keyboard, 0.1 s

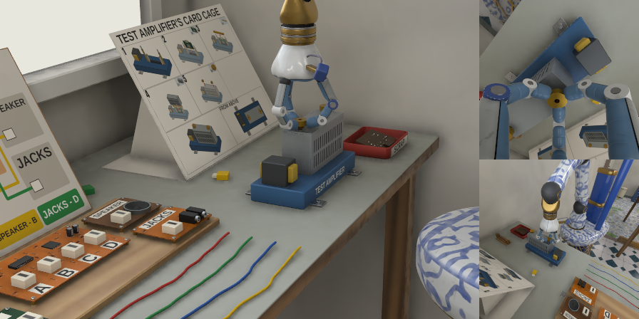R 94 391 1333, 0 100 0, -99 0 17, 19, tips 0 -20 131, 14 7 131, -15 8 131. Camera 503, -1 32 95, 100 2 0

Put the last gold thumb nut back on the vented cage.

> e13 x15
